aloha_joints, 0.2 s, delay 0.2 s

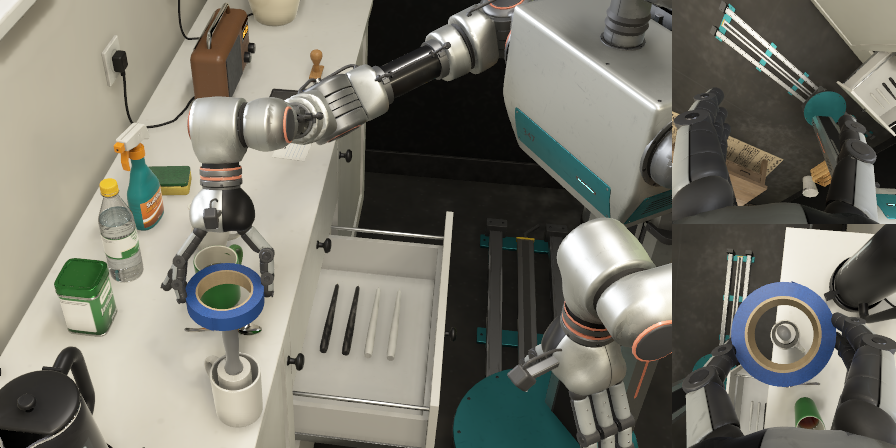R joints 74 2 -47 69 63 -92 77, 738 30 743, 20 45 -87, 91 -40 0, 102, tips 0 -61 145, 23 59 147, 0 59 147, -23 88 141. L joints -17 123 15 94 -58 83 -79, 478 465 813, 0 0 -100, 0 -100 0, 126, tips 0 76 145, 23 -74 147, 0 -74 147, -23 -74 147. Torso joints 704. Base. Camera 979 910 1625, -33 -69 -65, -90 43 0
[-0.299, 2.155, 0.255, 1.640, -1.019, 1.450, -1.371, 1.00, 0.000, 0.076, 0.145, 0.023, -0.074, 0.147, 0.000, -0.074, 0.147, -0.023, -0.074, 0.147, 1.299, 0.037, -0.818, 1.212, 1.100, -1.605, 1.350, 0.81, 0.000, -0.061, 0.145, 0.023, 0.059, 0.147, 0.000, 0.059, 0.147, -0.023, 0.088, 0.141, 0.704, 0.000, 0.000, 0.000]

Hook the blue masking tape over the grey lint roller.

[-0.298, 2.155, 0.255, 1.641, -1.020, 1.450, -1.370, 1.00, 0.000, 0.076, 0.145, 0.023, -0.074, 0.147, 0.000, -0.074, 0.147, -0.023, -0.074, 0.147, 1.206, 0.047, -0.844, 1.232, 1.052, -1.538, 1.329, 0.69, 0.000, -0.028, 0.144, 0.023, 0.032, 0.147, 0.000, 0.033, 0.147, -0.023, 0.088, 0.141, 0.704, 0.000, 0.000, 0.000]
